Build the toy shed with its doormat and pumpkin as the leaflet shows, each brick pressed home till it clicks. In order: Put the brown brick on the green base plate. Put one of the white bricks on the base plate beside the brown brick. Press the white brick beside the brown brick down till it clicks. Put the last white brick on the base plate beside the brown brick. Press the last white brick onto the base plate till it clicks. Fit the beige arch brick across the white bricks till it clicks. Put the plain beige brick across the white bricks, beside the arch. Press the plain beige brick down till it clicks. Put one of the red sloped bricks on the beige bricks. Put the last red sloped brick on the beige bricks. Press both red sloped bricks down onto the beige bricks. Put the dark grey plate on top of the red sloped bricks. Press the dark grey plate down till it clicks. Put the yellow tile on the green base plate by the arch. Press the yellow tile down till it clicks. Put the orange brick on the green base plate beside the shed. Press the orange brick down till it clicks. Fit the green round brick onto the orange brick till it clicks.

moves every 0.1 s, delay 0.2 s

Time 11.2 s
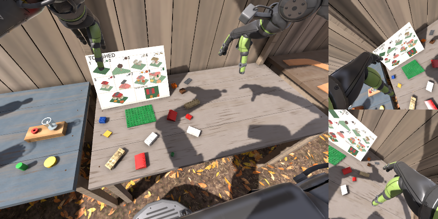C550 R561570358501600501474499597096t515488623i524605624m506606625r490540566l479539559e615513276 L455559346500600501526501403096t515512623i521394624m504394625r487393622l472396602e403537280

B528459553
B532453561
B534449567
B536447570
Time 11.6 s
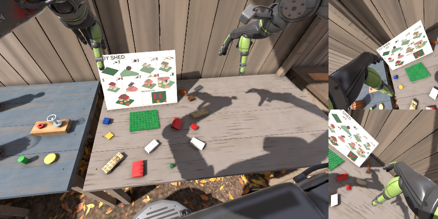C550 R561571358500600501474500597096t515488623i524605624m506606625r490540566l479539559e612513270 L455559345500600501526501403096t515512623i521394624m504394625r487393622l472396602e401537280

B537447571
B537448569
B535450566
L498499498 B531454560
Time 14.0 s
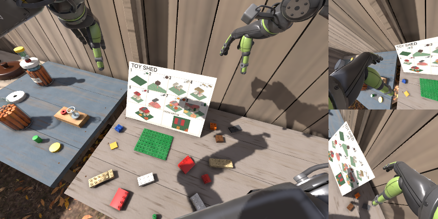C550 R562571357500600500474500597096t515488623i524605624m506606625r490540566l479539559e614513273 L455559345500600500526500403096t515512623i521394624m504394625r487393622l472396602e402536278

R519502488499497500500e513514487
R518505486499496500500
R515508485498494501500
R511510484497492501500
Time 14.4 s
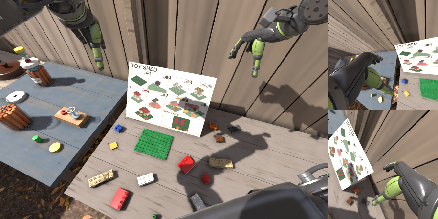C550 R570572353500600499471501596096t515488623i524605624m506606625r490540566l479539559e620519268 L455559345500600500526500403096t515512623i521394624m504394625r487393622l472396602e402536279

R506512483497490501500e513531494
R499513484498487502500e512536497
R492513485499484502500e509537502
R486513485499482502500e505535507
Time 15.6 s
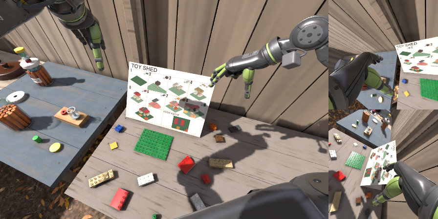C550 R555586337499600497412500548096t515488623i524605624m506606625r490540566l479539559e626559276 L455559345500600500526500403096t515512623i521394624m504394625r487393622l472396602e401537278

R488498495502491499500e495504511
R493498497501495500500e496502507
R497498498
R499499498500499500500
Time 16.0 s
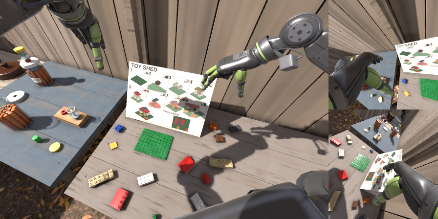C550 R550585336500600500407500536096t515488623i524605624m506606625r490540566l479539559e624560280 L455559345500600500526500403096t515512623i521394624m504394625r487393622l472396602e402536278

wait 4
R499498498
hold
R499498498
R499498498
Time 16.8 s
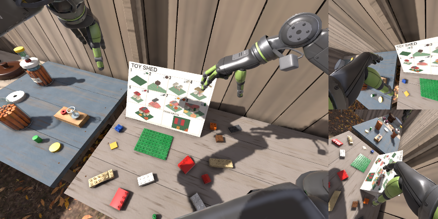C550 R550585335500600500406500535096t515488623i524605624m506606625r490540566l479539559e624560280 L455559345500600500526500403096t515512623i521394624m504394625r487393622l472396602e402536278

hold
R499500499t500503501i500496501m500496500
R503511498500499500500t500512501i500485501m500488500
R508525498500496500500m500488500
R511538498500494500500t500513500i500489500m500488500
R513545498500493500500t500511500i500491500m500488500
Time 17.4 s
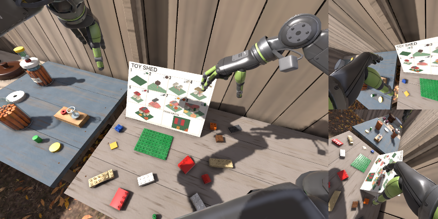C550 R551588335500600500406500533087t515495625i524595626m506599625r490540566l479539559e625560277 L455559345500600500526500403096t515512623i521394624m504394625r487393622l472396602e402536278

R515548497500493500500t500506500i500495500m500490500
R515548497500493500500t500506500i500496500m500495500
R514548498501493500500t500504500i500499500
R514548498501493500500t500512500i500495500m500496500r500501498l500501499
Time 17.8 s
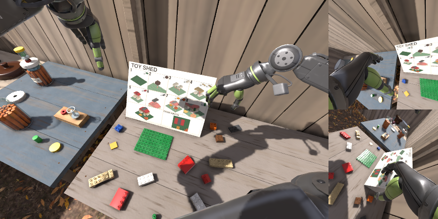C550 R557609335500600499403500523063t515507624i524585626m506585625r490540566l479539559e627558273 L455559345500600500526500403096t515512623i521394624m504394625r487393622l472396602e401536278

R515549498500492500500t500502500i500499500m500498500r500501500l500501500
R515549498500492500500t500499500m500499500
R514548498501493500500r500500501l500499501
R514547497501493500500
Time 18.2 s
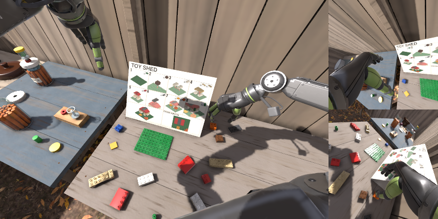C550 R563628334500600499401500513052t515515624i524582626m506582625r490540565l479540559e627561274 L455559345500600500526500403096t515512623i521394624m504394625r487393622l472396602e401536279

R512538498501494500500
R508526498500496500500
R504513499500497500500
R501504499
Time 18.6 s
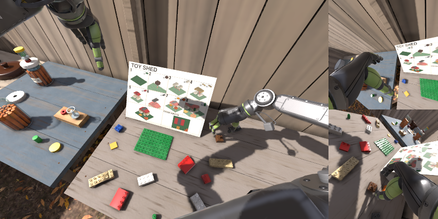C550 R569648334500600500400500503057t515511624i524583626m506583625r490540566l478539560e624569276 L455559345500600500526500403096t515512623i521394624m504394625r487393622l472396602e401536278

hold
R499499499
hold
hold
hold
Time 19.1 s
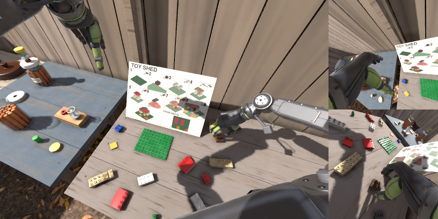C550 R570652333500600500400500500058t515511624i524583626m506583625r490540566l478539560e624572276 L455559345500600500526500403096t515512623i521394624m504394625r487393622l472396602e401536278

R500508498t500505500i500495500m500495500
R501517496
R500520497t500505500m500495500
R499517499t500504500i500495500m500495500
R500511499t500504500i500495500m500495500
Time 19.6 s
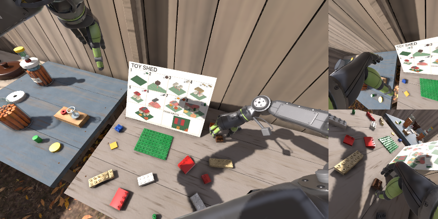C550 R571657333500600500400500500049t515514624i524579626m506579625r490540566l478539560e623575277 L455559345500600500526500403096t515512623i521394624m504394625r487393622l472396602e401536278

R500505499t500504500i500495500m500495500
R499501499t500504500i500494500m500495500
Rt500504500i500494500m500495500
Rt500504500i500494500m500495500
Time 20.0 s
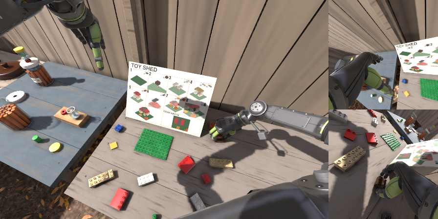C550 R571662333500600500400500500041t515518624i524574626m506574625r490540566l478539560e622577277 L455559345500600500526500403096t515512623i521394624m504394625r487393622l472396602e401536278

Rt500504500i500494500m500495500
Rt500505500i500494500m500495500
Rt499500500i500499500m500495500
R500498499t500511498i499494498m500496498r500500499
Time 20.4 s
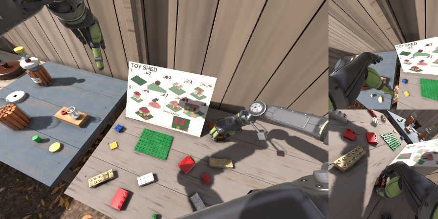C550 R571662333500600500400500500030t515522625i524567626m506568626r490540566l478539560e622577277 L455559345500600500526500403096t515512623i521394624m504394625r487393622l472396602e401536278

R500494499t502528491i498487495m500489494r500500497l501501498
R500489499t505543482i497480492m499482491
R499481499t506544480i497479492m499481491r500500497l501501497
R497477498i497477491m499479490r500500497
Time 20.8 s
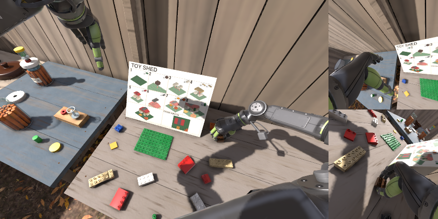C550 R571661333500600500400500500027t515523624i523565625m506565625r490540565l479539559e622577277 L455559345500600500526500403096t515512623i521394624m504394625r487393622l472396602e401536278

R486479496500501500500l501500498
R474484494500503500500r500500497l500500498
R461490491500505500500m500480491l500500498e497500506
R452494489500506500500
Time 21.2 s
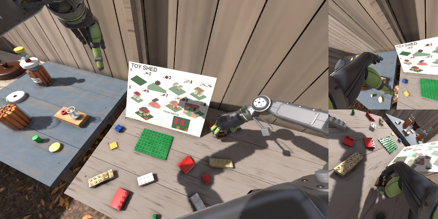C550 R568653332500600500400500501025t515525624i522565625m505565625r490540562l479540556e624572276 L455559345500600500526500403096t515512623i521394624m504394625r487393622l472396602e401536278

R448496489500506500500t504543480r500501497l500501498
R448497489500506500500
R448497488500506500500
R448497488500506500500r500501498l500501498
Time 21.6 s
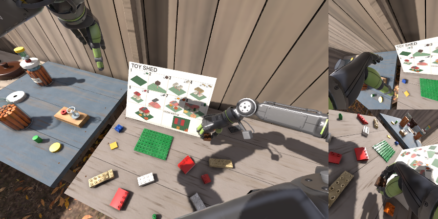C550 R549651329500600500400500509025t516525624i522565625m504565625r490540559l479540554e621575279 L455559345500600500526500403096t515512623i521394624m504394625r487393622l472396602e401536278

R449498488500506500500
R449498489500506501500
R451498490500506500500r499501499
R453498490500506500500
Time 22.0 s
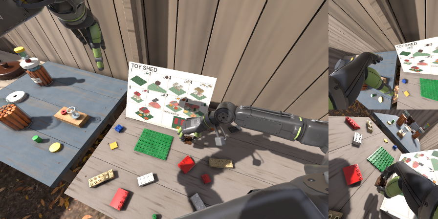C550 R526650324500600500402500518025t515525624i522565625m504565625r490542557l478541551e614585286 L455559345500600500526500403096t515512623i521394624m504394625r487393622l472396602e402536278

R458499491501505500500
R464501492501504500500
R470502493500504500500
R476503494500503500500t503542480r500501500
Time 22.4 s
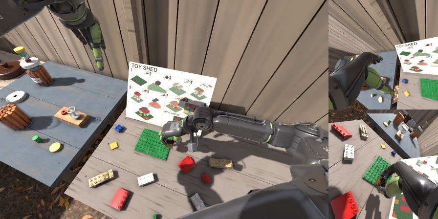C550 R506650320500600500403500525025t515525624i522565625m504565625r490542556l478542551e601597292 L455559345500600500526500403096t515512623i521394624m504394625r487393622l472396602e402536278

R483505495500502500500
R490507497500502500500
R494506498
R496504498
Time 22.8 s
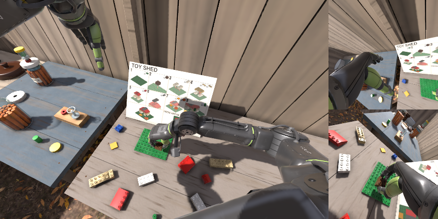C550 R495653318500600500405501530025t514525624i522565625m504565625r490543556l478542551e591605294 L455559345500600500526500403096t515512623i521394624m504394625r487393622l472396602e402536278

hold
R499500499
hold
hold
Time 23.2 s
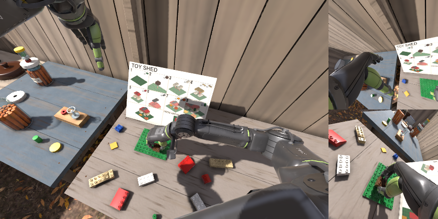C550 R493655318500600500405500531025t514525624i522565625m504565625r490543556l478542551e590605294 L455559345500600500526500403096t515512623i521394624m504394625r487393622l472396602e402536278

hold
hold
hold
R501500500
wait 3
R495500499
R491501500500499500500
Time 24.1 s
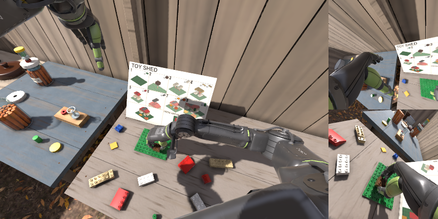C550 R494655318500600500405500531025t514525624i522565625m504565625r490543556l478542551e590605294 L455559345500600500526500403096t515512623i521394624m504394625r487393622l472396602e402536278

R493506501
R497511501
R499510500
R499506500
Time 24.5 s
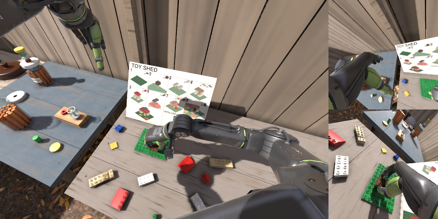C550 R491656318500600500405500530025t514525624i522565625m504565625r490543556l478542551e588607294 L455559345500600500526500403096t515512623i521394624m504394625r487393622l472396602e402536278

R500504501
R500502501
R499501501
R498501501
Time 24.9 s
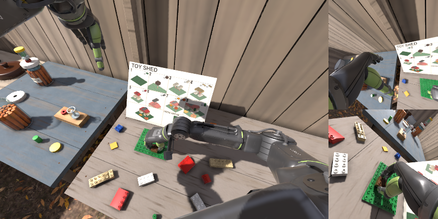C550 R491660319500600500405500530025t514525624i522565625m504565625r490543556l478542551e587608294 L455559345500600500526500403096t515512623i521394624m504394625r487393622l472396602e402536278

R499502500t503542480
R500501499
hold
hold
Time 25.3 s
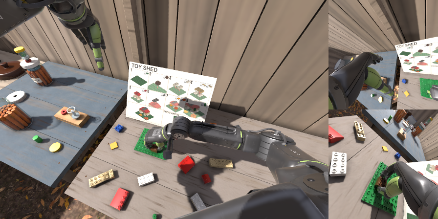C550 R490661320500600500405500530025t514525624i522565625m504565625r490543556l478542551e587608294 L455559345500600500526500403096t515512623i521394624m504394625r487393622l472396602e402536279

R501504498
R501507498
R502509497
R502510497
R502510497
